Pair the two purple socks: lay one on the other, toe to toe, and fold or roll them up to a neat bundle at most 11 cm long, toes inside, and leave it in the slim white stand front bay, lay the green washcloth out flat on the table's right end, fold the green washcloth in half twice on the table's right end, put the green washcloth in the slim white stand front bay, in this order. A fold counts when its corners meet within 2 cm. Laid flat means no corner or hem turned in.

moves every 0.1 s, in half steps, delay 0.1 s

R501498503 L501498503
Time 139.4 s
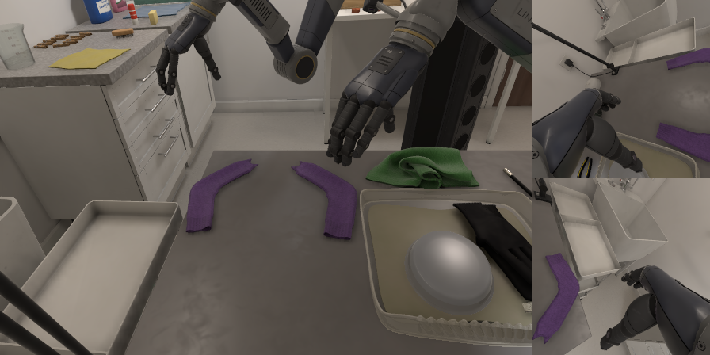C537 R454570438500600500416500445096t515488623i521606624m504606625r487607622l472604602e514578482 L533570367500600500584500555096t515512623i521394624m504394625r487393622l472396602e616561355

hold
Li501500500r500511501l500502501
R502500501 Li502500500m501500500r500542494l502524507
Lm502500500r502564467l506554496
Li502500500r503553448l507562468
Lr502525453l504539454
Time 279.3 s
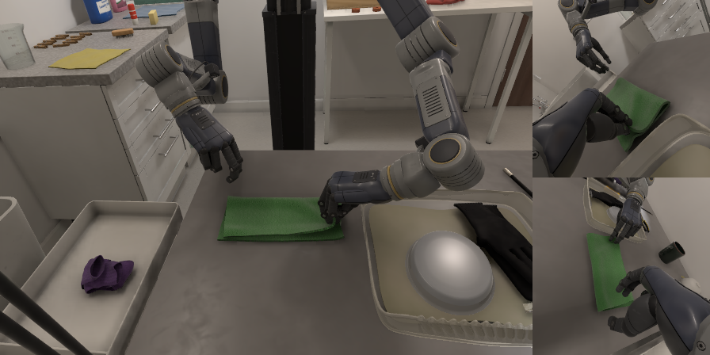C537 R470603398501600500575500434043t515518625i524576626m506576626r490540566l479539559e454590478 L525617374470595507588530464000t515459626i526450626m506449627r490458556l478459551e577558429

L506510489492486480500e521502507
L504508493493490483500
L505504496497494489500i491519491m498520487
L503504499498496495500t504470486i495510495m499512491r500500502l500501501
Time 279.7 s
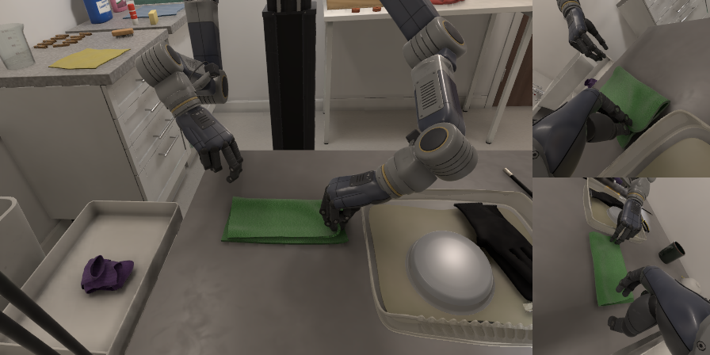C537 R470603398501600500575500434043t515518625i524576626m506576626r490540566l479539559e454590478 L527619371482598500594517470000t515459626i526450626m506449627r490458556l478459551e581558430

Lt501494496i498497499m500496497r500502506l501501503
Lt500513499i499483501m500486498l501502507
Lt499517499i497489499m499486499r500502508l500501505
Lt500519499i497485499m499486500
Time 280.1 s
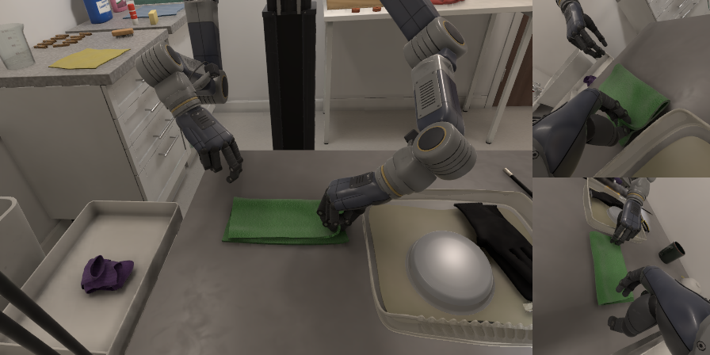C537 R470603398501600500575500434043t515518625i524576626m506576626r490540566l479539559e454590478 L527620371484599500594516471006t515462624i525441626m507441625r490460561l479460556e581559431

Lt500508499i499494499m499494500r500499503l500500502
Lt500501500m500499500r500500501
L498496504i501501501
L498492504497500496500l500500501
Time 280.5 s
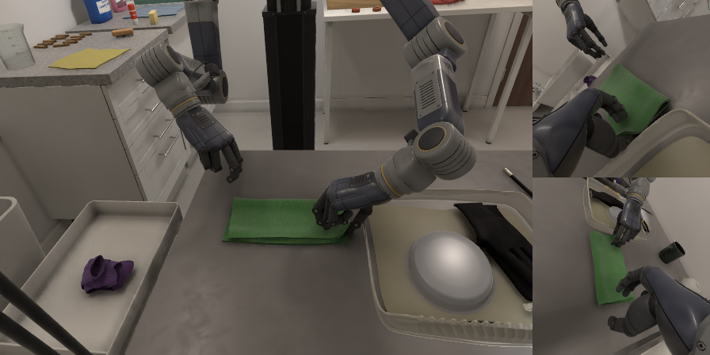C537 R470603398501600500575500434043t515518625i524576626m506576626r490540566l479539559e454590478 L527620371483599500594516471027t515474624i524432625m506432625r490460566l479461558e581559431

L498486504496498491500t500497500i500503500m500503500
L494472508496498482500t500495499i499502499m500502500
L486460513494498477500t501487497i499506498m500506498r500499498l501500499
L484462514494498481500t500498500i500501500m500501500r500499500l501500500
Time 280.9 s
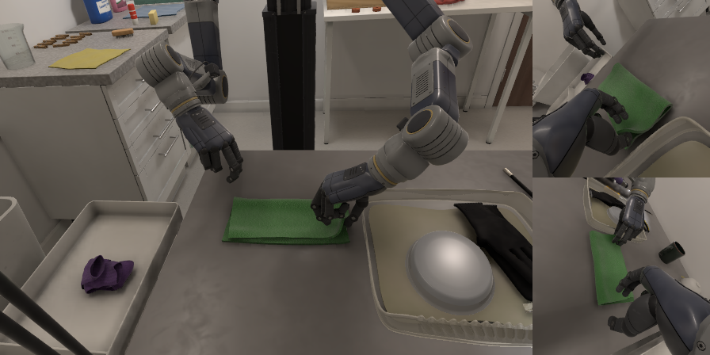C537 R470603398501600500575500434043t515518625i524576626m506576626r490540566l479539559e454590478 L526616372493600497596506471021t515470624i523435625m506434625r490460566l478461559e584558431

L485474515496500487500t501493498i500504499m500503499r500499498l501500499
L493486510t499506501i500498501m500498501r500500501l500500501
Lt500505501i500498501m500499501
hold
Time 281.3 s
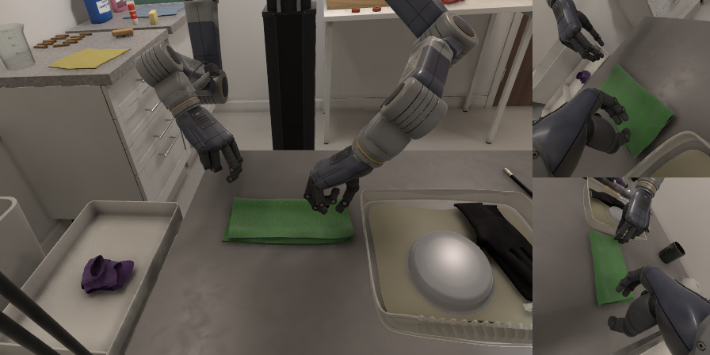C537 R470603398501600500575500434043t515518625i524576626m506576626r490540566l479539559e454590478 L524611374502600494596497472014t515466623i523437625m507436624r490459565l479461559e586557431

Lt500503501
L499498502
R502500501500498500500t500499500i500501500 L499498502500498500500t500505500i500496500m500496500
R507506490500488500500 L504492502500492500500t500505500i500495500m500495500
R516514477499476502500 L508486502502484501500e516496504
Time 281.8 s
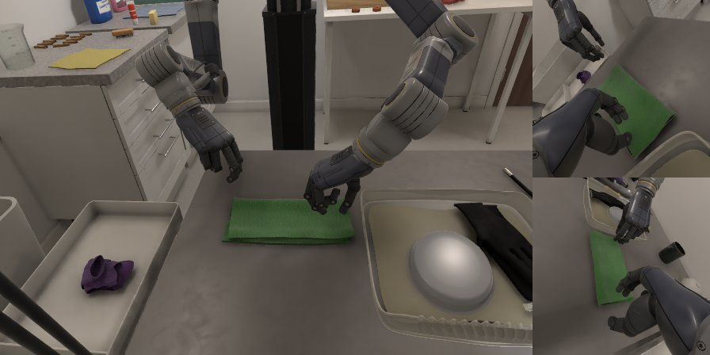C537 R470603398501600500575500434044t515518625i524576626m506576626r490540566l479539559e454590478 L524611374502600494596497472022t515472624i524435626m507435625r490460566l479461559e586557431

R530526455499456502500 L515478501505470503500
R542536441498442499500 L524470501507458504500t500504500i500497500m500497500
R537534447498444499500 L534466504505446503500t500508500i500492500m500492500
R526530464498456499500 L540466505504436502500
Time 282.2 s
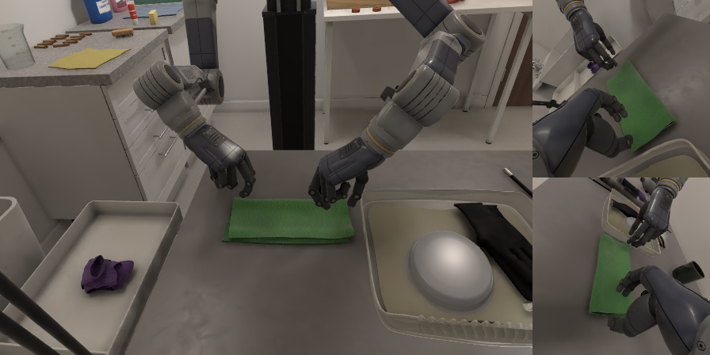C537 R476609388500600500592500460045t515517625i524577626m506576626r490540566l479539559e453584466 L527606374501600498600499494031t515476624i524430626m507430625r490460566l479461559e592558435

R514524482498470499500 L545470508504430502500e551518554
R504520497498480499500 L548472507502426501500e547516554
R499520502500486500500 L546474506500430500500e535514550
R499524502500490500500 L538478504500440500500e523512539
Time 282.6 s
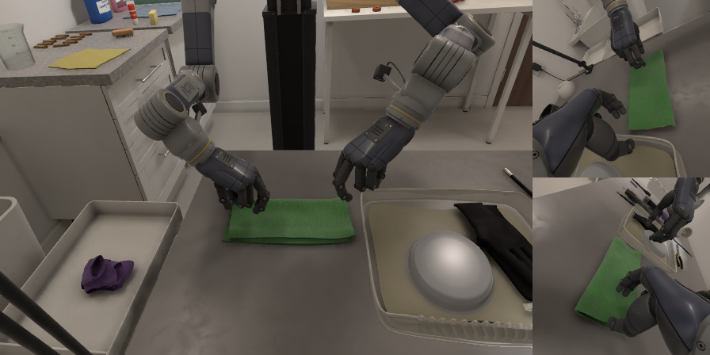C537 R480615383500600500599500486045t515517625i524577626m506576626r490540566l479539559e453579458 L538600374500600500589500545045t515483624i524423626m507423625r490460566l479461559e604562447

R500528500498494499500 L524486501500460500500
R499532502 L512494502500480500500
R499524502500498500500 L505496503500492500500
R498516504t500506500i500496500m500495500
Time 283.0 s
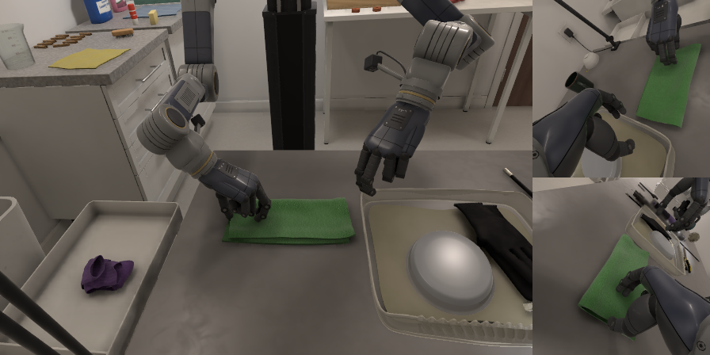C537 R480621383501600500600499491044t515517625i524577625m506576625r490540566l479539559e452578457 L544597375500600500571500571046t515483624i524423626m507423625r490460566l479461559e607564453

R498516504i500495500
Rm500495500
Rt500506499i500495500m500495500
Rt500506499i500495500m500495500
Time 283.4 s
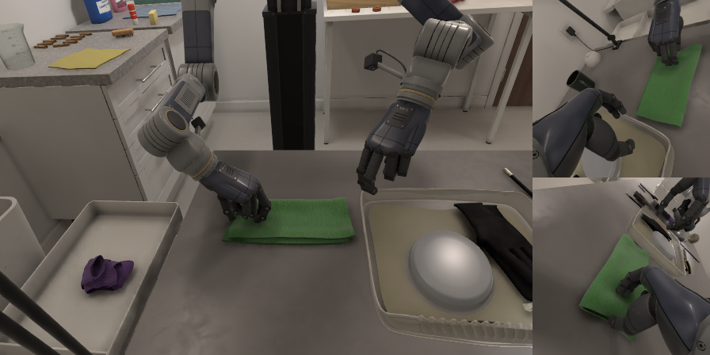C537 R480621382501600499600499492037t515521625i524573625m507572625r490540566l479539559e452578457 L544596375499600500570501571046t515484624i524423626m507423625r490460566l479461559e607564453

Ri500495500
Ri500495500m500495500
Rt500503500i500495500
Ri500495500m500496500
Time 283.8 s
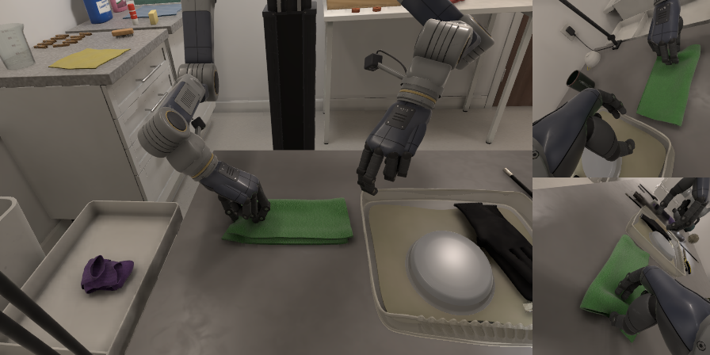C537 R480621382502600499600498492029t515525624i524570625m507568625r490540566l479539559e453578456 L544597375499600500570500571046t515484624i524423626m507423625r490460566l479461559e607564453

Rt500503500i500495500m500496500
R495516506t500503501i500494500m500496501
Ri500494500m500496501
Rt500504500i500494500m500496500
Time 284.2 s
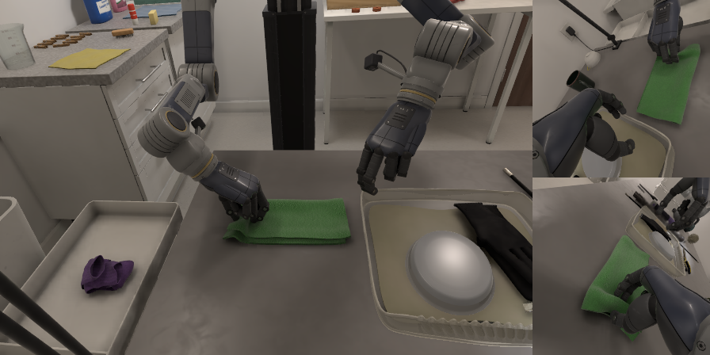C537 R480621382502600499600498492022t515528624i524565626m507564625r490540566l479539559e453578456 L544596375499600500570500571046t515484624i524423626m507423625r490460566l479461559e607564453

Rt500505500i500494500m500495500
Rt500506500i500494500m500495500
Ri500499499m499495500
Rt500506499m499495500
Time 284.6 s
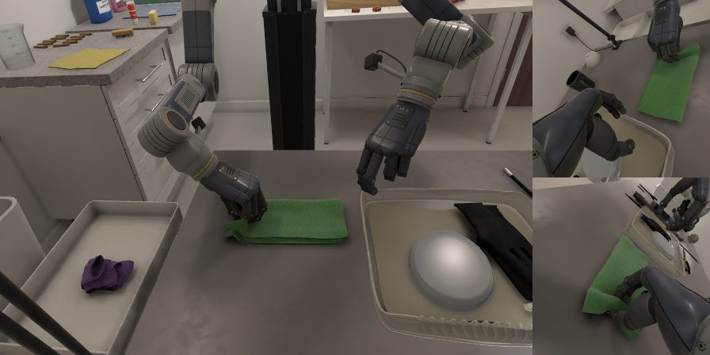C537 R480621382502600499600498491013t515531625i524560626m507560625r490540566l479539559e453578456 L544596375499600500570500571046t515484624i524423626m507423625r490460566l479461559e607564453

Rt500502499m500497500
Rt502515495i499491498m499494497r500500499l500501499
Rt504528489i498484496m499488494r500500497l500501498
R495516506t505538482i496480493m499483491l501500497
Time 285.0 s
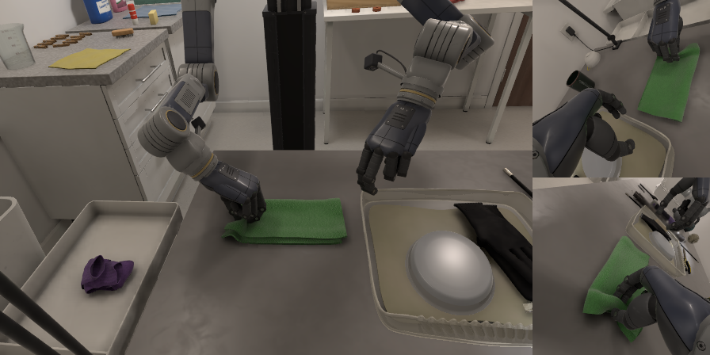C537 R480621382501600499600498492011t514533625i524559625m507558625r490540566l479539559e452578457 L544596375499600500570500571046t515484624i524423626m507423625r490460566l479461559e607564453

R487510507t505535483r500500497l501501497
R478506507r500500497
R464500508i498482492r500500497l500500498
R448492509t505534483r500500497l500500498
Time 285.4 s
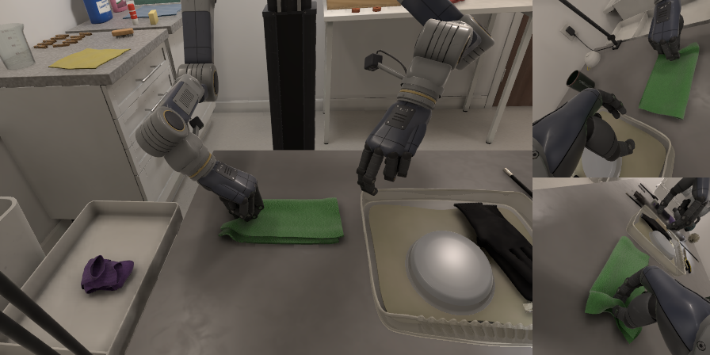C537 R479621382501600499600499492004t515537624i522557625m510556624r490540562l479540556e452578457 L544597375499600500570500571046t515484624i524423626m507423625r490460566l479461559e607564453

R442488508i497481492r500500497l500500498
R449482507t504535482m495484492l500501498
R478464504501500503500i493483493r500501497l500501498
R512448502500500504500l500501498
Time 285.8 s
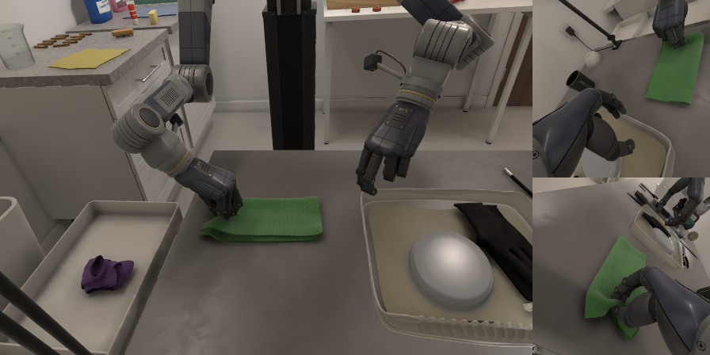C537 R468619384501600500600499491003t516537624i527554625m510556624r490540559l479540553e448578457 L544596375500600500570500571046t515484624i524423626m507423625r490460566l479461559e607564453

R548442498501500507500m496484492
R567444497502500510500i497481492r499501499l500501499
R558456496501500507500t506536482i498481491m497484492 L499500502
R537474499500500504500r499502499
